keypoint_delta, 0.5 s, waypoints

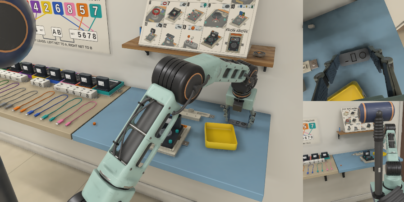R 353 555 852, 20 91 37, 87 1 -50, 75. Base. Camera 578, 0 48 88, 100 1 0

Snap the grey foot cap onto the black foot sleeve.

R489476473547500496496500475 B500500500
